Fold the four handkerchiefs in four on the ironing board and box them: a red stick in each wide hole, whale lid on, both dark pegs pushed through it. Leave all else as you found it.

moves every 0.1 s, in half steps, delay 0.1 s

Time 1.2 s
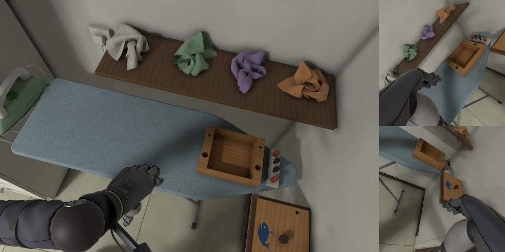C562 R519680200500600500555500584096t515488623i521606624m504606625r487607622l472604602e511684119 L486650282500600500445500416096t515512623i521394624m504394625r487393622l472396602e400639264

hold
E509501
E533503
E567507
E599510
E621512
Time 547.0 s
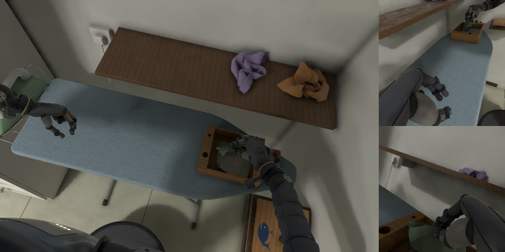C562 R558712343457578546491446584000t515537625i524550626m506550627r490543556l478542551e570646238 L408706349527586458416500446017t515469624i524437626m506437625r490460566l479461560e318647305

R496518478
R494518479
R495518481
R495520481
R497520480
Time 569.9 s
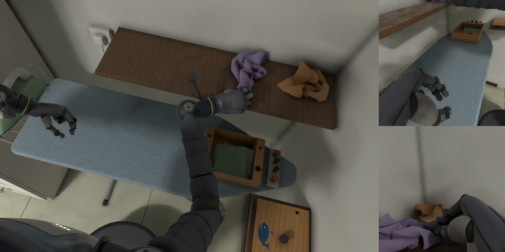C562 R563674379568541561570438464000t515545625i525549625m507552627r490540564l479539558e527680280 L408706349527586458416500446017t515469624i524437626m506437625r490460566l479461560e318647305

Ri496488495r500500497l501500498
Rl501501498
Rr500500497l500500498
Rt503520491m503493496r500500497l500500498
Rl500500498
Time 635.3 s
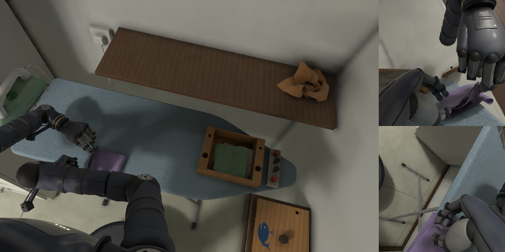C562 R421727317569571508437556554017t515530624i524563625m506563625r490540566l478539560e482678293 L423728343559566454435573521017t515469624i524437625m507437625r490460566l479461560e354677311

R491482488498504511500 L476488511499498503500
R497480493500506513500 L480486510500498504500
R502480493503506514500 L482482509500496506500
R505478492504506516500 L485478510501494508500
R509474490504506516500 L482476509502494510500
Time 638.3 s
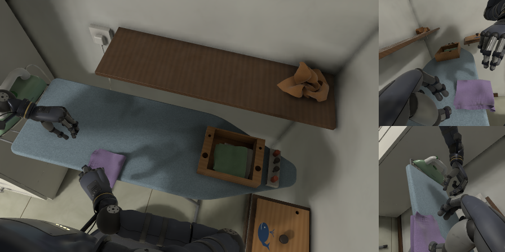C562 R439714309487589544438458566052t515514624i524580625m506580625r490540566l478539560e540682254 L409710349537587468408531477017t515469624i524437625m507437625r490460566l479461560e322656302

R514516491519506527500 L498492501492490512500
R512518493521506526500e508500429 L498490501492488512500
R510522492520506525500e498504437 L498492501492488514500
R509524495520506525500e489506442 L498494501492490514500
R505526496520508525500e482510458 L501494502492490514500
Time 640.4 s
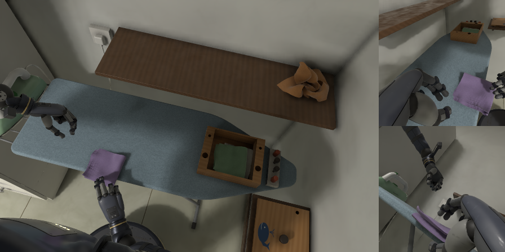C562 R439737312465547581481412543052t515514624i524580625m506580625r490540566l478539560e524693239 L409706349527586457415500447017t515469624i524437625m507437625r490460566l479461560e319648305

R493498522
R493498522
R493500522
R492500520
R492498518
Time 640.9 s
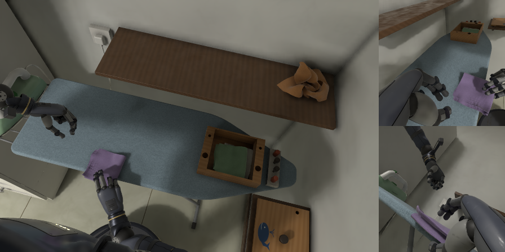C562 R437737318465547581481412543052t515514624i524580625m506580625r490540566l478539560e522693243 L409706349527586457415500447017t515469624i524437625m507437625r490460566l479461560e319648305

R493496515
R495498510
R498500505
hold
hold
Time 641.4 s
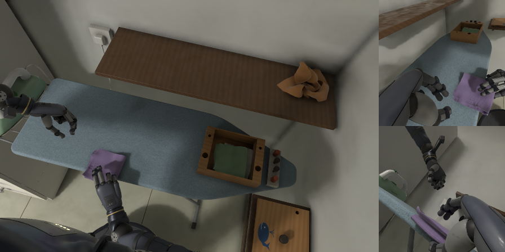C562 R436736320465547581481412543052t515514624i524580625m506580625r490540566l478539560e520694244 L409706349527586457415500447017t515469624i524437625m507437625r490460566l479461560e319648305

hold
R499498498501500502500t500505500i500495500m500495500
R501498497
Rt500505500i500495500m500495500
R501498497t500504500i500495500m500495500
Ri500495500m500495500
Rt499503500i500495500m500495500
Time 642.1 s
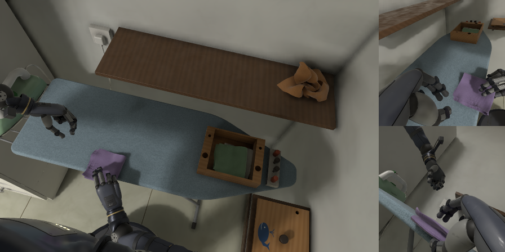C562 R436736320465547581482412543038t516520624i524572625m506573625r490540566l478539560e521694244 L409706349527586457415500447017t515469624i524437625m507437625r490460566l479461560e319648305

R500498500t499503500i500495500m500495500
R501498497t500503500i500495500m500495500
R501498497t500503500i500495500m500495500
Rt500503500i500495500m500495500
R501498497t500503500i500495500m500495500
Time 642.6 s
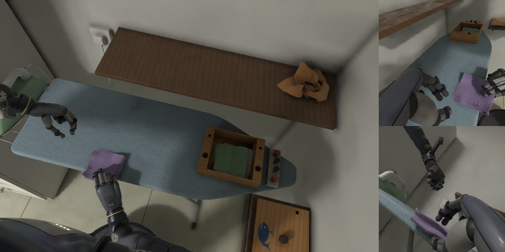C562 R436735319465547581482412543026t515524624i524565625m506565625r490540566l478539560e521694244 L409706349527586457415500447017t515469624i524437625m507437625r490460566l479461560e319648305

Rt500504500i500495500m500495500
Rt500504500i500495500m500495500
R500498500t500504500i500495500m500495500
Rt500504500i500495500m500495500
R501498497t500504500i500494500m500495500
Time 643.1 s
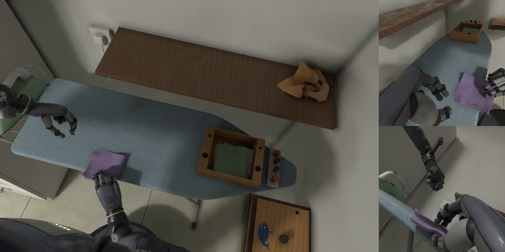C562 R436735319465547581482412543014t515529624i524557626m506557625r490540566l478539560e521693244 L409706349527586457415500447017t515469624i524437625m507437625r490460566l479461560e319648305

Rt500504500i500494500m500495500
Rt500504500i499494500m500495500
R500498500t500504500i499494499m500495500
Rt500504500i500494498m500494499
Rt500505500
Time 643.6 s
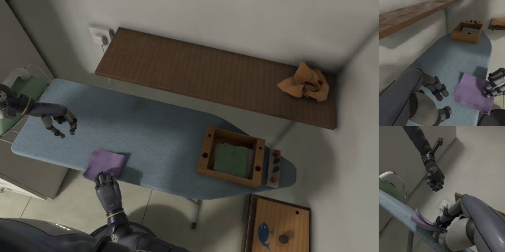C562 R436735319465547581482412543002t515533625i524550625m507550626r490540566l478539560e522693243 L409706349527586457415500447017t515469624i524437625m507437625r490460566l479461560e319648305

Rt500506500i500497499m500496499
Rt500504499i499500500m500498499
Rt501516495i497494498m499492496r500500499l500500499
Rt502527489i495487495m498486493r500500497l501500497
Rt504534484i494483492m497483490
Rr500500497
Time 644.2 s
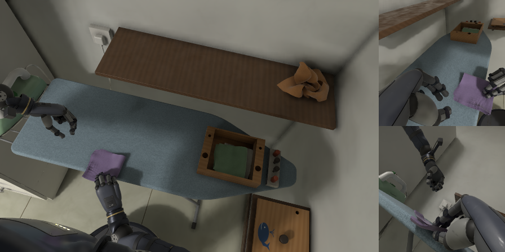C562 R436735319465547581482412543000t515534625i525549625m506549626r490540564l479539557e522693243 L409706349527586457415500447017t515469624i524437625m507437625r490460566l479461560e319648305

Rr500500497l501500497
hold
R500492500498500501500r500500497
R500478504492500501500r500501497l500500498
R501464508486502503500l500500498
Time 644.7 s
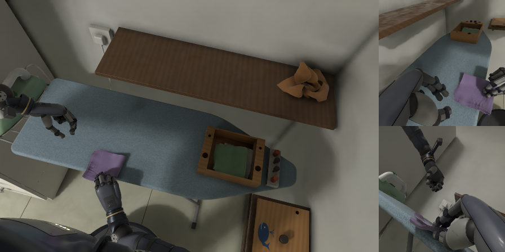C562 R436733319465549580482413545000t515534625i524549625m507549626r490540560l479539554e523693243 L409706349527586457415500447017t515469624i524437625m507437625r490460566l479461560e319648305

R502452512481502505500r500501498l500501498
R508444516478500504500r500501498
R514438520476500505500l500501499
R522440524477500507500l500501499
R529442526479500506500r499501499
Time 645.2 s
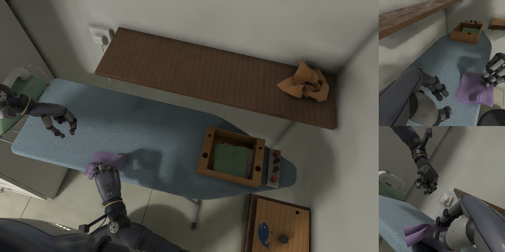C562 R439718324463563568486423563000t515534625i524549625m507549626r490541557l479541552e529690237 L409706349527586457415500447017t515469624i524437625m507437625r490460566l479461560e319648305

R533444526481500505500l500501499
R536448527481500505500r500501499
R541454523481500505500r500501499
R546458519482500504500
R551460517484500504500
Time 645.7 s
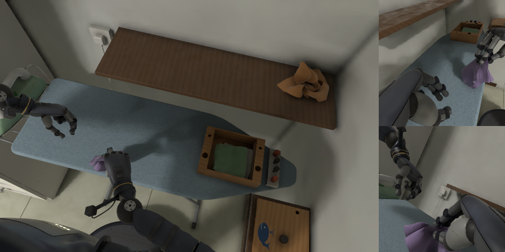C562 R449705330459572556489435575000t515534625i524549625m507549626r490543556l478542551e541683242 L409706349527586457415500447017t515469624i524437625m507437625r490460566l479461560e319648305

R555464516484500504500
R557468515484500504500
R557470515486500503500e558442523
R559474514490500502500
R560478512492500501500
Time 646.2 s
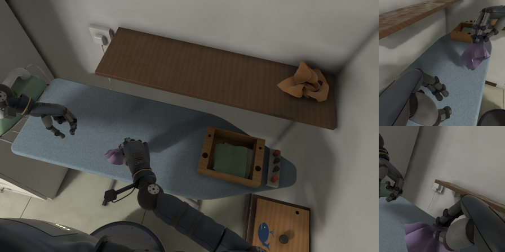C562 R465696333457577547491445583000t515534625i524549625m507549626r490543556l478542551e556669247 L409706349527586457415500447017t515469624i524437625m507437625r490460566l479461560e319648305

R561478509494500500500
R561478509496500501500
R563480509496500501500
R562482507494500500500
R563482509
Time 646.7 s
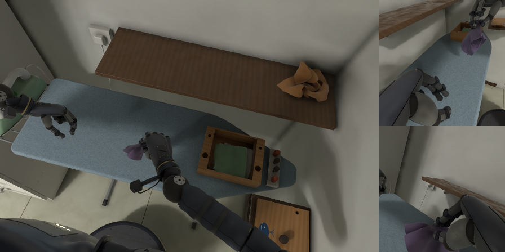C562 R482691336457579542491449586000t515534625i524549625m507549626r490543556l478542551e566654243 L409706349527586457415500447017t515469624i524437625m507437625r490460566l479461560e319648305

R565484508496500501500
R564488506494500502500
R564490506
R565494508496500501500
R566496510
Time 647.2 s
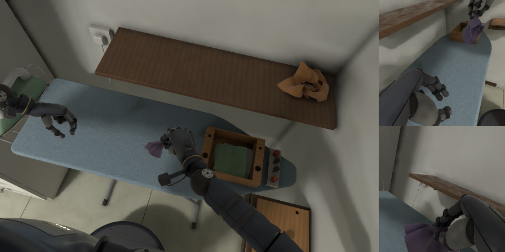C562 R499688337455580539492453588000t515534625i524549625m507549626r490543556l478542551e572640238 L409706349527586457415500447017t515469624i524437625m507437625r490460566l479461560e319648305

R566496510
R566498510
R563500509
R564498510
R564498510
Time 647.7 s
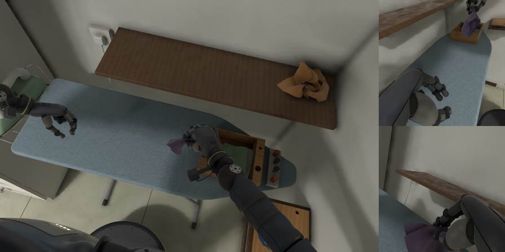C562 R517687340455580539492453588000t515534625i524549625m507549626r490543556l478542551e574632233 L409706349527586457415500447017t515469624i524437625m507437625r490460566l479461560e319648305

R564498510
R564500510
R566500510
R566500510
R566500510
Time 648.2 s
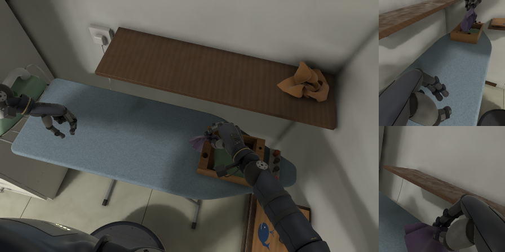C562 R535687343455580539492453588000t515534625i524549625m507549626r490543556l478542551e574629233 L409706349527586457415500447017t515469624i524437625m507437625r490460566l479461560e319648305

R564502510
R564504510497500499500
R563508509
R563512509
R557514509
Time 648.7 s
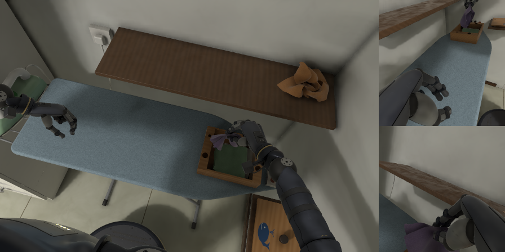C562 R553689346455581538492454588000t515534625i524549625m507549626r490543556l478542551e574629235 L409706349527586457415500447017t515469624i524437625m507437625r490460566l479461560e319648305

R550514507
R538512505
R527508505
R518504502
hold
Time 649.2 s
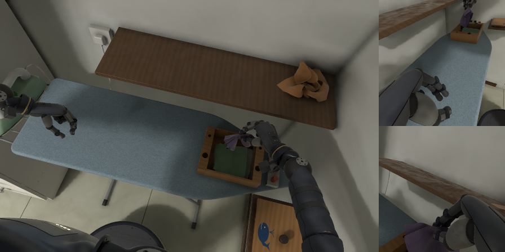C562 R562691347455581538492454588000t515534625i524549625m507549626r490543556l478542551e574632238 L409706349527586457415500447017t515469624i524437625m507437625r490460566l479461560e319648305

hold
hold
hold
hold
hold
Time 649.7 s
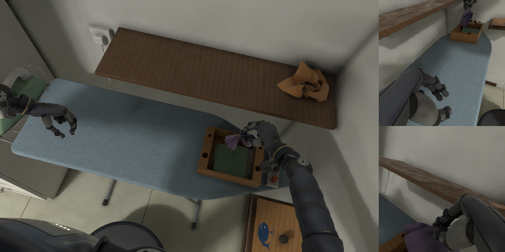C562 R562691347456581538492454588000t515534625i524549625m507549626r490543556l478542551e574632238 L409706349527586457415500447017t515469624i524437625m507437625r490460566l479461560e319648305

hold
hold
hold
hold
R500500506
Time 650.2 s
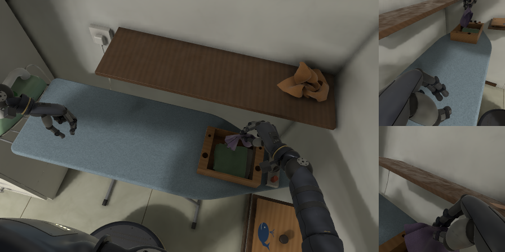C562 R562691347456581538492454588000t515534625i524549625m507549626r490543556l478542551e574632238 L409706349527586457415500447017t515469624i524437625m507437625r490460566l479461560e319648305

R501502515
R499504520
R500506523
R501510525
R501514525
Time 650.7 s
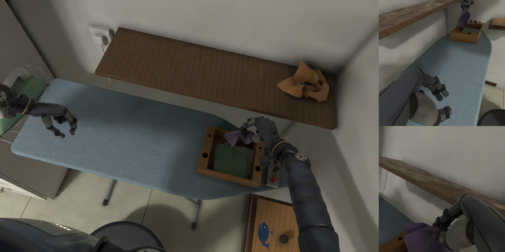C562 R563693352455581538492454588000t515534625i524549625m507549626r490543556l478542551e573636242 L409706349527586457415500447017t515469624i524437625m507437625r490460566l479461560e319648305

R501518521
R501524515
R501528508504500500500
R498528501506500500500
R497528493507500497500
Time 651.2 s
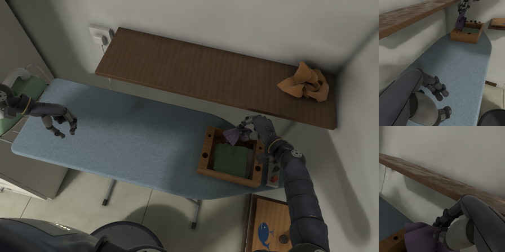C562 R563700356455580540492452587000t515534625i524549625m507549626r490543556l478542551e571642247 L409706349527586457415500447017t515469624i524437625m507437625r490460566l479461560e319648305

R498524488507500497500
R497522482
R497518475504502499500
R497518474504500499500
R495518474504500500500
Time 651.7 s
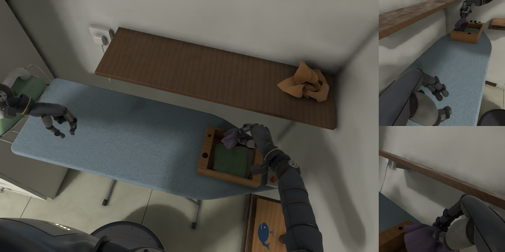C562 R562705351457579544491448585000t515534625i524549625m507549626r490543556l478542551e570645243 L409706349527586457415500447017t515469624i524437625m507437625r490460566l479461560e319648305

R493518477504500500500
R496518478504500499500
R496518478
R495520476
R495520476
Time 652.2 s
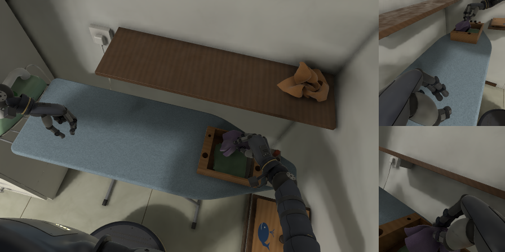C562 R561711344457578546491446583000t515534625i524549625m507549626r490543556l478542551e570646238 L409706349527586457415500447017t515469624i524437625m507437625r490460566l479461560e319648305

R496520478
R496520478498500501500
R497520480
R497520480496500501500
R497520480494500502500
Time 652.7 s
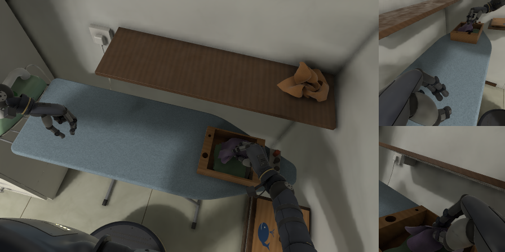C562 R560716339457578545491447584000t515534625i524549625m507549626r490543556l478542551e569647235 L409706349527586457415500447017t515469624i524437625m507437625r490460566l479461560e319648305

R497520480492500501500
R497520482492500501500
R498520484494498502500
R497518486494498502500
R498514490494500500500
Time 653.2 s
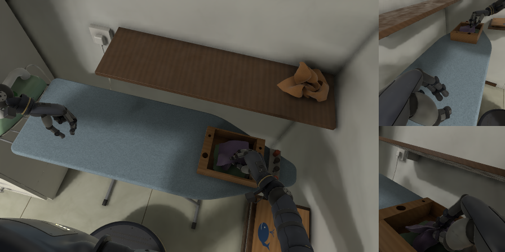C562 R559722334455580540492452587000t515534625i524549625m507549626r490543556l478542551e569648235 L409706349527586457415500447017t515469624i524437625m507437625r490460566l479461560e319648305

R500508496
R499504498
hold
hold
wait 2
R501496502
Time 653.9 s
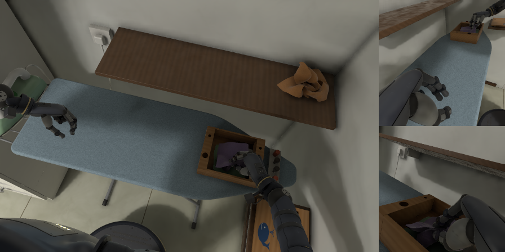C562 R559723333455581539492453588000t515534625i524549625m507549626r490543556l478542551e569648235 L409706349527586457415500447017t515469624i524437625m507437625r490460566l479461560e319648305

R500490504
R498484507502500499500
R497480510504500500500
R495478510
R491478510504500499500
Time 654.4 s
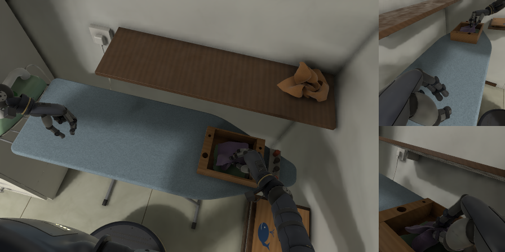C562 R558719335455580540492452587000t515534625i524549625m507549626r490543556l478542551e570646235 L409706349527586457415500447017t515469624i524437625m507437625r490460566l479461560e319648305

R489478511504500499500
R489482511504500499500
R487482511506500498500
R485482512
R483482513504500500500
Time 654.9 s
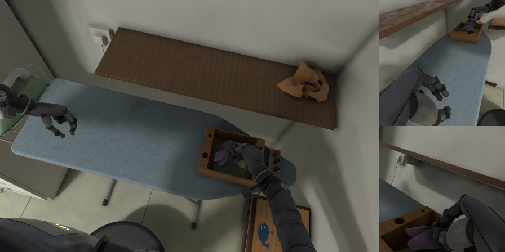C562 R555713338457579543491448585000t515534625i524549625m507549626r490543556l478542551e570645234 L409706349527586457415500447017t515469624i524437625m507437625r490460566l479461560e319648305

R483484513504500500500
R485488510504500499500
R486490509504500499500
R489494506
R493496505
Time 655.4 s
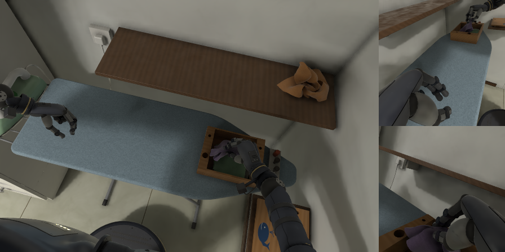C562 R551710341457578546491446583000t515534625i524549625m507549626r490543556l478542551e570645234 L409706349527586457415500447017t515469624i524437625m507437625r490460566l479461560e319648305

hold
hold
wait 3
R499504498502502499500
R499510496502504499500
R500514496500506500500
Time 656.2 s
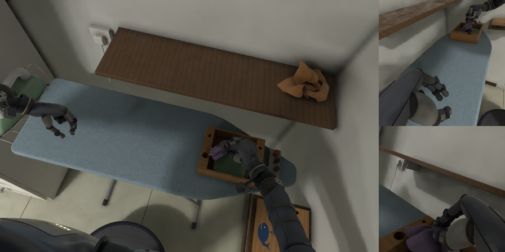C562 R551711341458578547491445583000t515534625i524549625m507549626r490543556l478542551e570646233 L409706349527586457415500447017t515469624i524437625m507437625r490460566l479461560e319648305

R500516496500508500500
R500518494500508500500
R502520493500508500500
R504520492500510500500
R504522492500510500500
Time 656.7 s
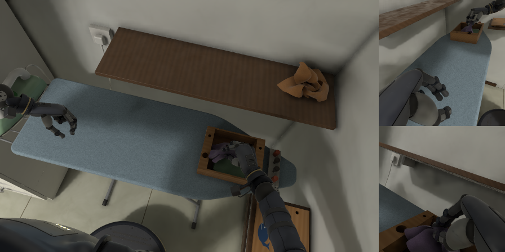C562 R551715340461578550498445584000t515534625i524549625m507549626r490543556l478542551e568650231 L409706349527586457415500447017t515469624i524437625m507437625r490460566l479461560e319648305

R502520493498510501500
R504520494498510501500
R507516491498508501500
R513512489496504501500
R517508487494502502500
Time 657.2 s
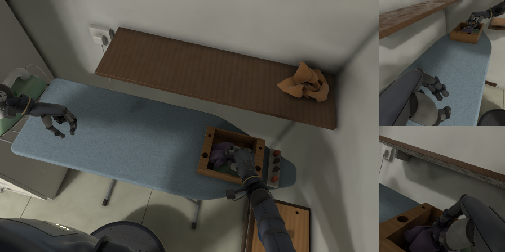C562 R553721338465578552505447584000t515534625i524549625m507549626r490543556l478542551e566652228 L409706349527586457415500447017t515469624i524437625m507437625r490460566l479461560e319648305

R517506489
R517506489496500501500
R517504487494498502500
R515502490
R514502491496498501500
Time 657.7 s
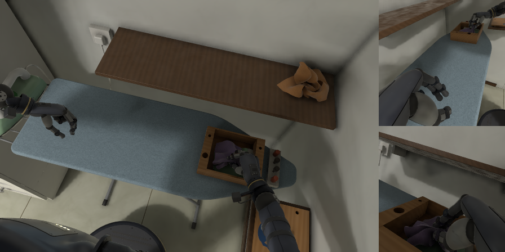C562 R557722334463580548506450587000t515534625i524549625m507549626r490543556l478542551e568650229 L409706349527586457415500447017t515469624i524437625m507437625r490460566l479461560e319648305

R510502492
R507502495498498501500
hold
hold
hold
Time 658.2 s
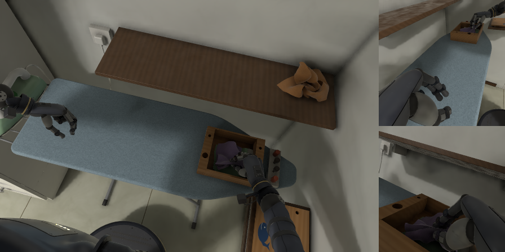C562 R559723333462580546505452587000t515534625i524549625m507549626r490543556l478542551e568648229 L409706349527586457415500447017t515469624i524437625m507437625r490460566l479461560e319648305

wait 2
R505500507500496500500
R507500514500492500500
R509498518500490500500
R509500518498490501500
R509500518498490501500
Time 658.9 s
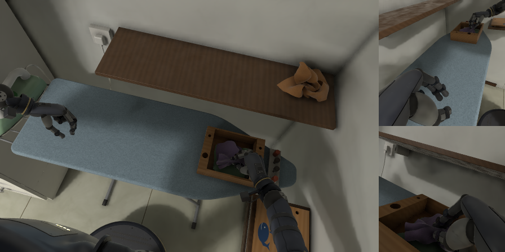C562 R561723336459580544500452588000t515534625i524549625m507549626r490543556l478542551e568649234 L409706349527586457415500447017t515469624i524437625m507437625r490460566l479461560e319648305

R508500516500490500500
hold
hold
R500500500499500498500
hold
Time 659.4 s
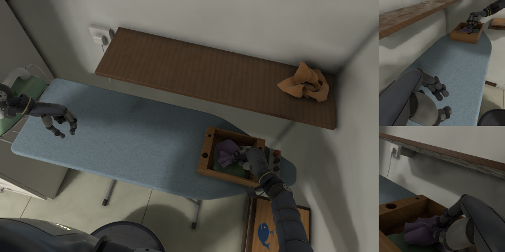C562 R562723338457580541495452588000t515534625i524549625m507549626r490543556l478542551e568650238 L409706349527586457415500447017t515469624i524437625m507437625r490460566l479461560e319648305

hold
hold
R501492502
R500482504500498500500
R498474507
R499470509503496501500
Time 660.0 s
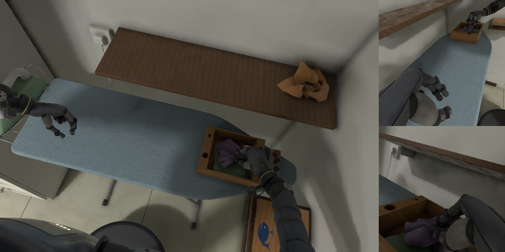C562 R562720339457581541494452588000t515534625i524549625m507549626r490543556l478542551e569648238 L409706349527586457415500447017t515469624i524437625m507437625r490460566l479461560e319648305

R500466513
R501464515502496499500
R501462515
R500462513
R501462515
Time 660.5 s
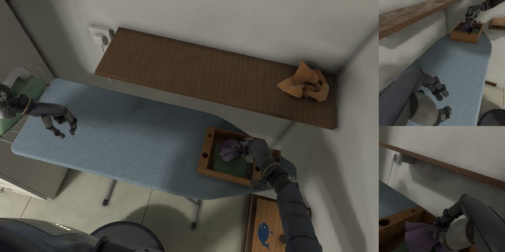C562 R562711343456580541491451587000t515534625i524549625m507549626r490543556l478542551e571643238 L409706349527586457415500447017t515469624i524437625m507437625r490460566l479461560e319648305

R502464516499500503500
R502464516
R501464519
R501466521497498499500
R503466520
